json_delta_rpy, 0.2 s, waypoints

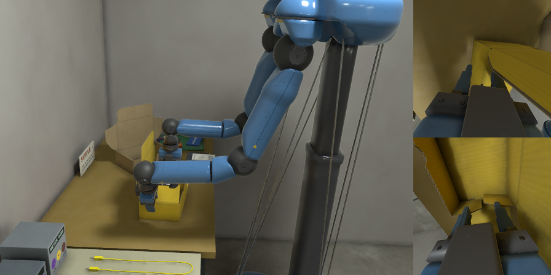R 485 -137 82, 0 0 -100, 100 0 0, 55. L 511 117 89, 1 -56 -83, -2 -83 56, 45. Base. Camera 264 1313 798, 4 -94 -34, -100 -6 4

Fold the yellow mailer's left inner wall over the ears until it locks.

{"right": {"position": {"x": 1.4, "y": -0.2, "z": -9.5}, "rotation": {"roll": 0.1, "pitch": 0.1, "yaw": 0.0}}, "left": {"position": {"x": 0.2, "y": -23.5, "z": -7.8}, "rotation": {"roll": 4.3, "pitch": -3.6, "yaw": 1.9}}, "base": {"forward": -0.1, "left": 0.0, "turn_left": 0.0}}
